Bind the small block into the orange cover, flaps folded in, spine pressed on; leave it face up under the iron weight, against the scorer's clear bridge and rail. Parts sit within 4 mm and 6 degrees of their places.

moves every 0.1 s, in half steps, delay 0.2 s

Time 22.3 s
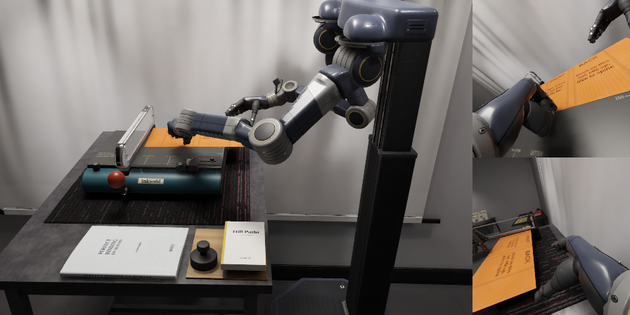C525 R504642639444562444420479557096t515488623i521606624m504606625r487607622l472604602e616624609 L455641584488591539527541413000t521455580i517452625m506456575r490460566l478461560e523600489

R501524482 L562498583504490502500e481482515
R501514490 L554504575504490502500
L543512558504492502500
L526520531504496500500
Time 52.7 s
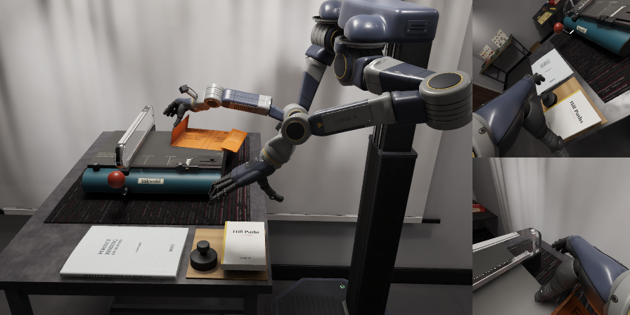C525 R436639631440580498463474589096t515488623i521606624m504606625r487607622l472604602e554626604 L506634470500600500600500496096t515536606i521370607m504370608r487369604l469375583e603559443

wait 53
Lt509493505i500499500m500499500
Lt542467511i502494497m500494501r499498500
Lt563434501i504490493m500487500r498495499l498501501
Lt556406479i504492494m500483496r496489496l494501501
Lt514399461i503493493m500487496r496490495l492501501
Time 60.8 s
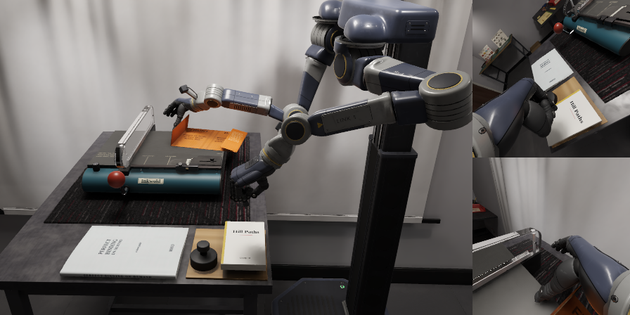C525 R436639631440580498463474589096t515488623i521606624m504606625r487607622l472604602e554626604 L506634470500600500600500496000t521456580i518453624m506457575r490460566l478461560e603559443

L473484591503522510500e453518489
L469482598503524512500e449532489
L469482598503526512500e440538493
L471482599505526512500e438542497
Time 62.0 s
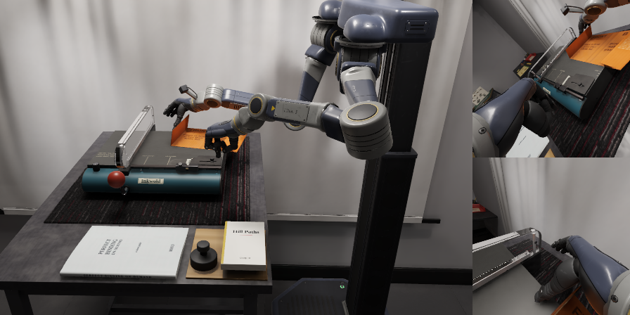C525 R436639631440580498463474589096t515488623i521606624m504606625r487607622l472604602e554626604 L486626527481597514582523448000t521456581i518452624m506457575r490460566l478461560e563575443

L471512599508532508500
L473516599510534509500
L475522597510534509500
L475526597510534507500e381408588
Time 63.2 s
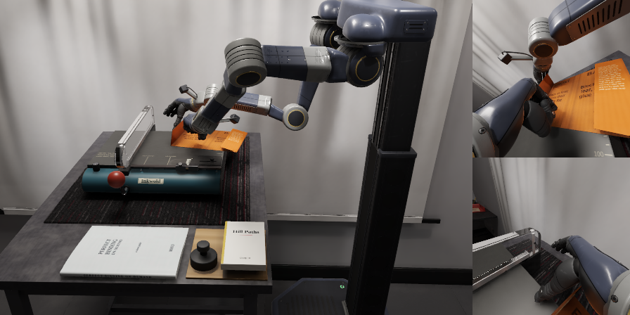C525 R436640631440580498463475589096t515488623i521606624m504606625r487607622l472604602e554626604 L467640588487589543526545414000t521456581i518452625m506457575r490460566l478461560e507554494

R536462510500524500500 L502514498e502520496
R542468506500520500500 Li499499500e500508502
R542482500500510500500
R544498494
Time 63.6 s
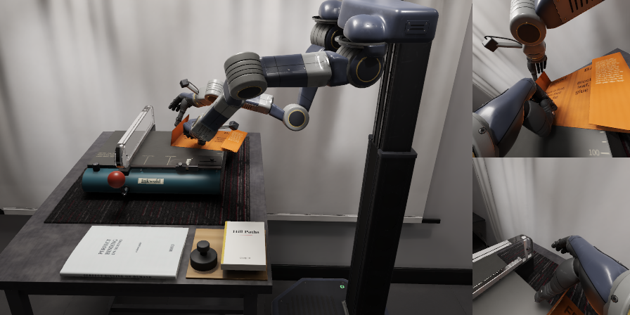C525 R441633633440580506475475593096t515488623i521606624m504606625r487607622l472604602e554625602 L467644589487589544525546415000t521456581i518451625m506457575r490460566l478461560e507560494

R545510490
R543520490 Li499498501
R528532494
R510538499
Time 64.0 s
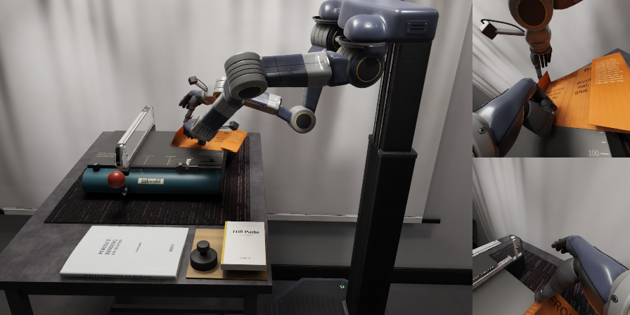C525 R451632632440580508479474594096t515488623i521606624m504606625r487607622l472604602e561628603 L467644589487589545525546415000t521456581i517453624m506457575r490460566l478461560e506560494

R488528503
R475514509 Li500501500
R482506507
R494502504
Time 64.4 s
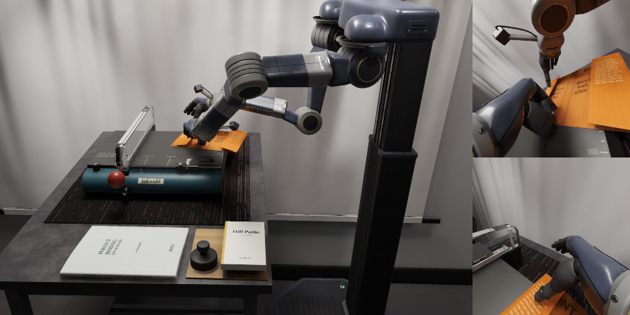C525 R453639631440580508479474594096t515488623i521606624m504606625r487607622l472604602e565630605 L467644589487589545525546415000t521456581i517451625m506457575r490460566l478461560e506560494

hold
Rt500501500
hold
hold
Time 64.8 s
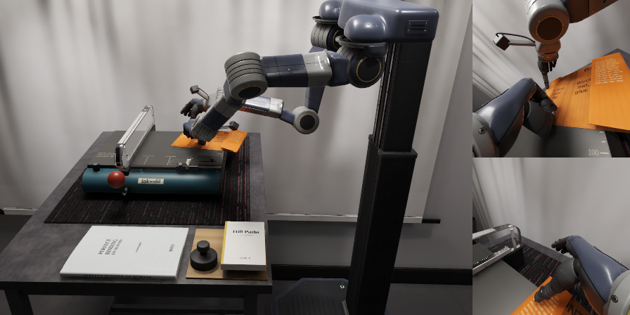C525 R451639632440580508479475594096t515487623i521606624m504606625r487607622l472604602e563629605 L467644589487589545525546415000t521456581i517452625m506457575r490460566l478461560e506560494

R500500500
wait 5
Rt500501500
hold
R500500502t500502500
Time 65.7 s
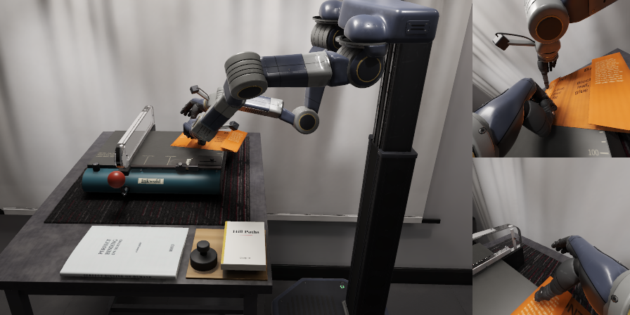C525 R451639632440580508479475594096t515488623i521606624m504606625r487607622l472604602e563629605 L467644589487589545525546415000t521456581i517452625m506457575r490460566l478461560e506560494

Rt500503500
hold
Rt500503501
Rt499502501
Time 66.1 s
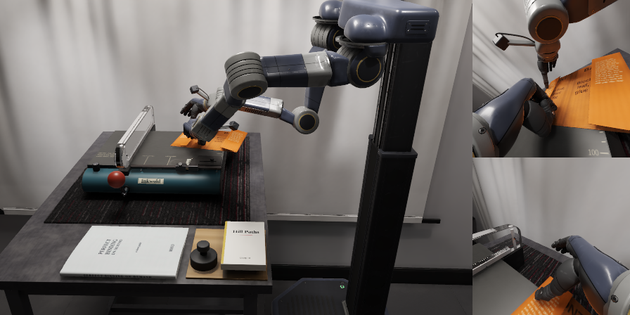C525 R451639632440580508479475594096t516491623i521606624m504606625r487607622l472604602e563629605 L467644589487589545525546415000t521456581i517452625m506457575r490460566l478461560e506560494

Li500501500
hold
hold
hold
hold
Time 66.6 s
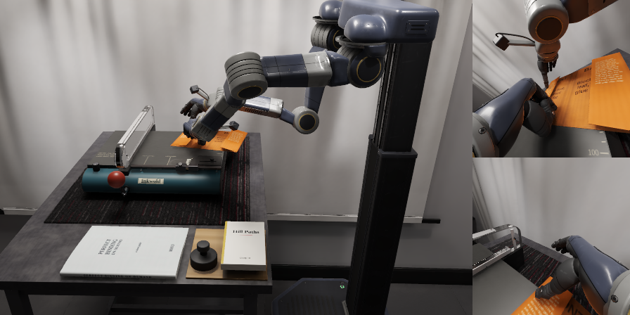C525 R451639632440580508479475594096t516493624i521606624m504606625r487607622l472604602e562629605 L467644589487589545525546415000t521456581i517452625m506457575r490460566l478461560e506560494

Rt499500499
Rt499499499
Rt499500500
hold
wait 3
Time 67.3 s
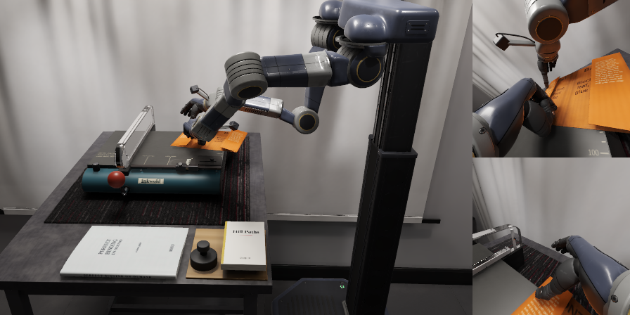C525 R451639632440580508479475594096t516493623i521606624m504606625r487607622l472604602e562629605 L467644589487589545525546415000t521456581i517452625m506457575r490460566l478461560e506560494

hold
Li500502499
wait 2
Li500501500
Li499500500
Li500501500
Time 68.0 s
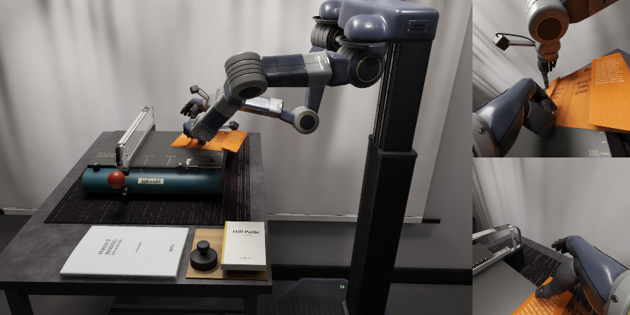C525 R451639632440580508479475594096t516493624i521606624m504606625r487607622l472604602e562629605 L467644589487589545525547415000t521456581i517452625m506457575r490460566l478461560e506560494

Rt499499499 Li500502499
hold
hold
Rt499500500 Li500504499
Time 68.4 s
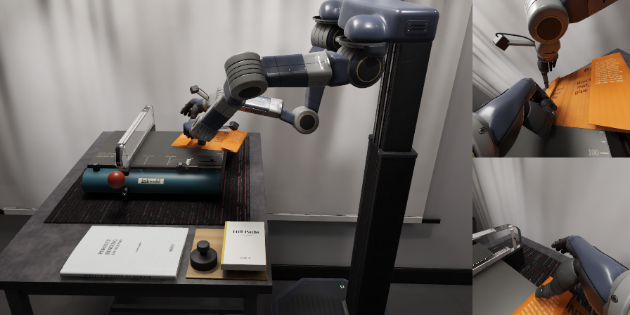C525 R451639632440580508479475594096t516493624i521606624m504606625r487607622l472604602e562629605 L467644589487589545525546415000t521456581i517452625m506457575r490460566l478461560e506560494

Li500503499
Rt499501501
hold
Li500503499
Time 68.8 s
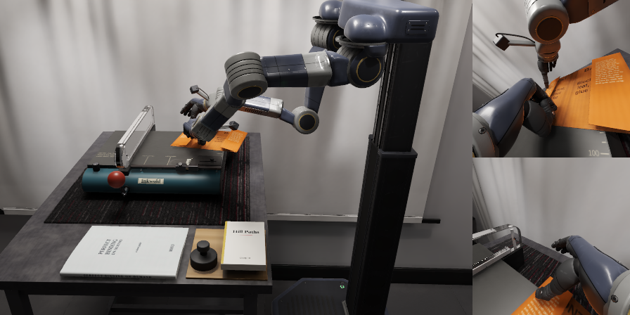C525 R451639632440580508479475594096t516493623i521606624m504606625r487607622l472604602e562629605 L467644589487589545525547415000t521456581i517452625m506457575r490460566l478461560e506560494

Li501504499
Li500503499
Rt499499499
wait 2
Rt499500500
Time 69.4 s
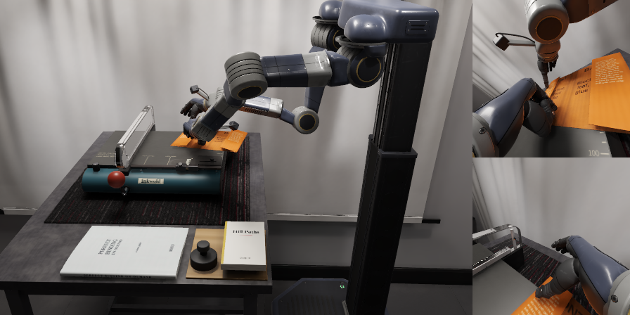C525 R451639632440580508479475594096t516493624i521606624m504606625r487607622l472604602e562629605 L467644589487589545525546415000t521456581i517452624m506457575r490460566l478461560e506560494

hold
hold
Li500502499
hold
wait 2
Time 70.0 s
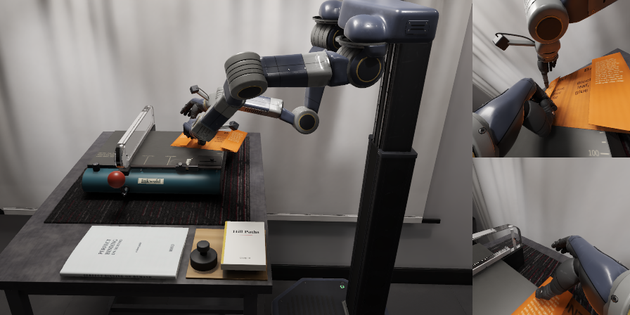C525 R451639632440580508479475594096t516493623i521606624m504606625r487607622l472604602e563629605 L467644589487589545525546415000t521456581i517453624m506457575r490460566l478461560e506560494

Rt500501500 Li500502499
hold
hold
hold
hold
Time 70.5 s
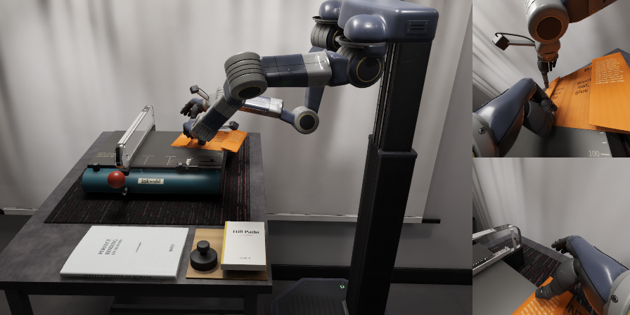C525 R451639632440580508479475594096t516493623i521606624m504606625r487607622l472604602e563629605 L467644590487589545525546415000t521456581i517453624m506457575r490460566l478461560e506560494

Li500501500
hold
hold
Li500499500
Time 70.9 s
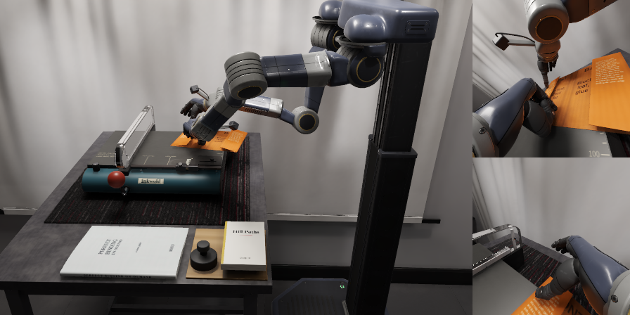C525 R451639632440580508479475594096t516493623i521606624m504606625r487607622l472604602e563629605 L467644590487589545525546415000t521456581i517453624m506457575r490460566l478461560e506560494

Rt499500500
hold
hold
hold
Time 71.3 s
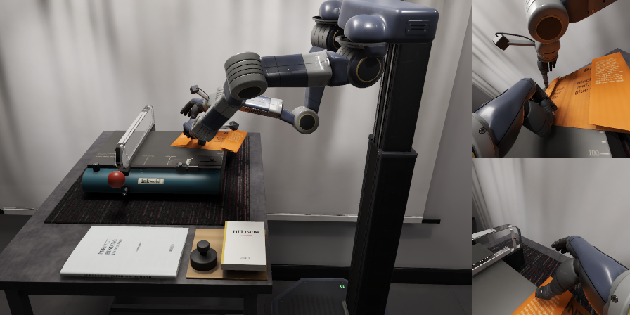C525 R451639632440580508479475594096t516493623i521606624m504606625r487607622l472604602e563629605 L467644589487589545525546415000t521456581i517453624m506457575r490460566l478461560e506560494

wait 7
R490502501
R480502501 Li499498500
R484500501 Li499497500
R496502502
R502514502 Li499496501
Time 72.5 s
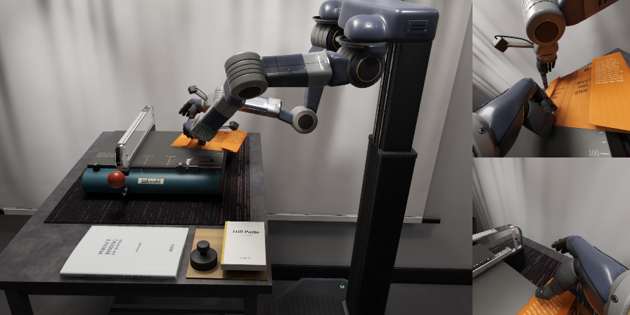C525 R448639632440580508479475594096t516493623i521606624m504606625r487607622l472604602e560628604 L467644589487589544525546415000t521456581i517453624m506457575r490460566l478461560e506560494

R502524502
R502520500 Li499495501
Rt494498500 Li499495501
Li499495501
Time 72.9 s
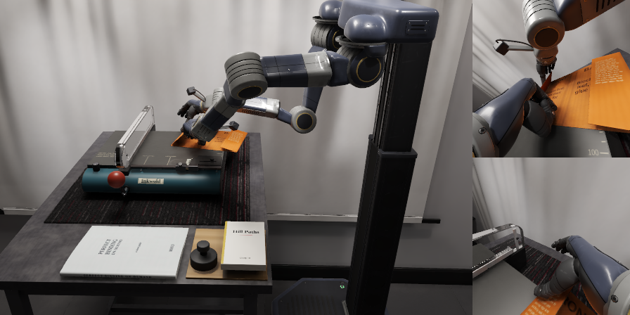C525 R448641632440579508479475595096t519495624i521606624m504606625r487607622l472604602e560628604 L467644589487589544525546415000t521456581i517452624m506457575r490460566l478461560e506560494

Rt492497499 Li499495501
Rt491497499 Li499494501
Rt490497499
Rt490497499
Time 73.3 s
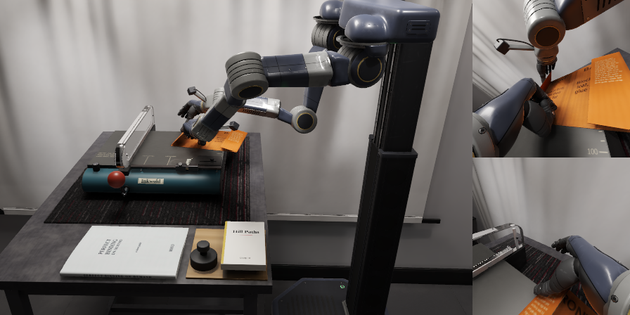C525 R448641632440579507479476595094t520497625i521606624m504606625r487607622l472604602e560628604 L467644589487589544525546415000t521456581i517451625m506457575r490460566l478461560e506560495

Rt489497499
Rt489497498 Li499494501
Rt489496498
Rt488496498
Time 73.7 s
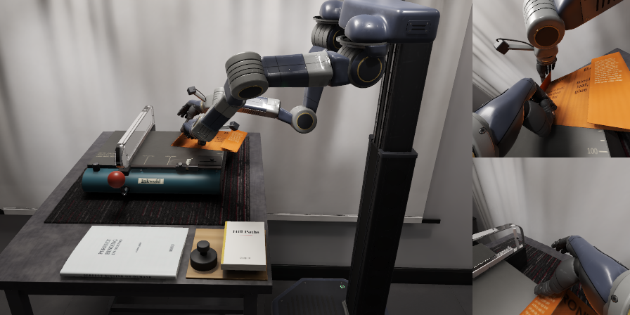C525 R448641632439579507479476595094t519497625i521606624m504606625r487607622l472604602e560628604 L467644589487589544525546415000t521456581i517451625m506457575r490460566l478461560e506560494

R502516504t488497498 Li498493501
hold
Rt487497498
Rt486497498
hold
Rt486497498
hold
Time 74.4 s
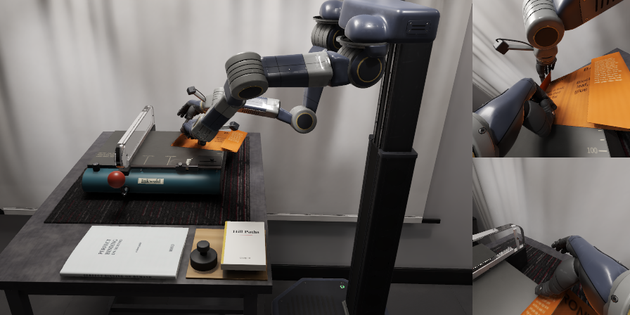C525 R447641632439579507479476595094t518497624i521606624m504606625r487607622l472604602e560628604 L467644589487589544525546415000t521456581i517450625m506457575r490460566l478461560e506560494

hold
Rt487497498
Rt488497498
hold
Rt489496498
hold
Rt490496498
Li498493501
Rt491496498
Rt493496499
Rt493496499 Li498492501
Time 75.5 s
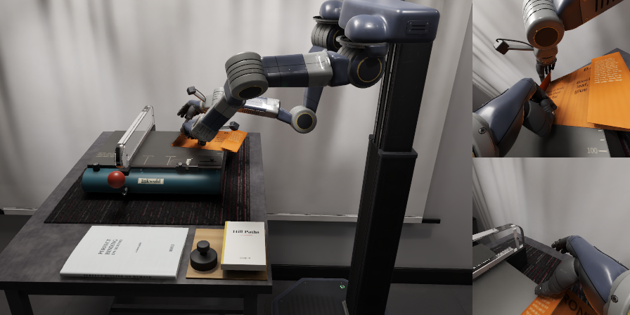C525 R447641632439579507480476595094t519497624i521606624m504606625r487607622l472604602e560628604 L467644589487589544525546415000t521456581i517450625m506457575r490460566l478461560e506560494

Rt494496499
Rt495496498
Rt493496498
Rt494496499
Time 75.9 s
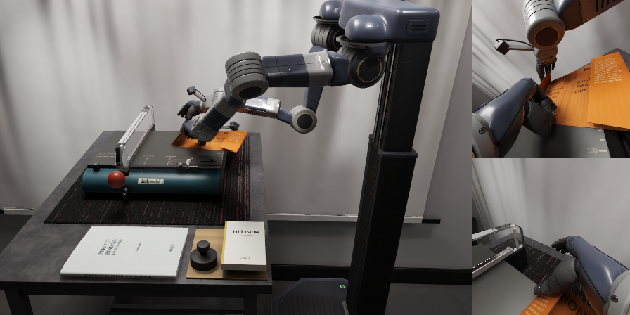C525 R448641632440579507480476595095t520496624i521606624m504606625r487607622l472604602e560628604 L467644589487589544525546415000t521456581i517449625m506457575r490460566l478461560e506560494

hold
Rt493497499
hold
R500500500t494498499
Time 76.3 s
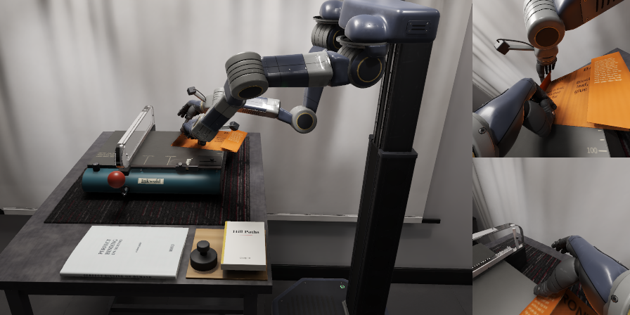C525 R448641632440579507479476595095t521496624i521606624m504606625r487607622l472604602e560628604 L467644589487589544525546415000t521456581i517449625m506457575r490460566l478461560e506560494

R500482500t493498499
R508474496t493498500
R523482489t496498500 Li499494501
R517500491t499497500
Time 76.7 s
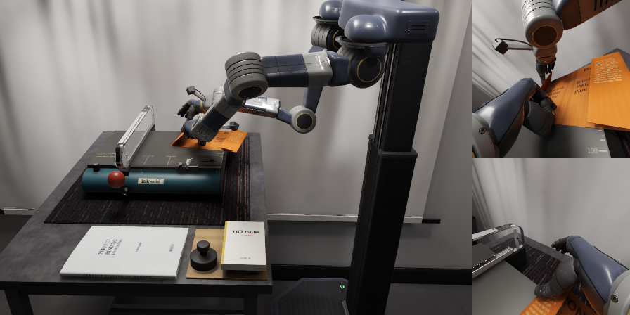C525 R447640632440580508479475595096t517495623i521606624m504606625r487607622l472604602e560628604 L467644589487589544525546415000t521456581i517449625m506457575r490460566l478461560e506560494

R496512498t500496499
R488512503 Li499495501
R494506504 Li499496501
R500512502t501500500
